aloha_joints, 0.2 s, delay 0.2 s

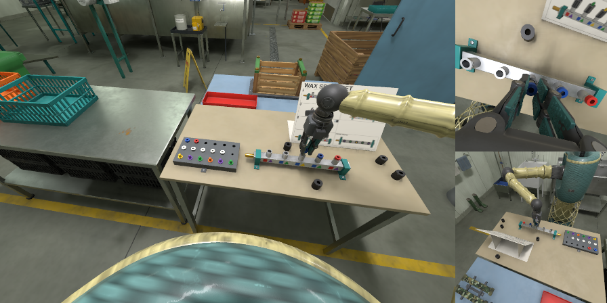R joints 105 55 72 116 96 81 -122, 665 -241 96, 0 1 -100, 0 -100 -1, 18. Torso joints 641. Base. Camera 128 11 618, 66 10 -74, 15 -99 0
[1.835, 0.966, 1.262, 2.018, 1.674, 1.418, -2.123, 0.16, 0.641, 0.000, 0.000, 0.000]

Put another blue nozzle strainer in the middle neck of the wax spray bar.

[1.826, 0.965, 1.254, 2.017, 1.663, 1.406, -2.123, 0.09, 0.641, 0.000, 0.000, 0.000]
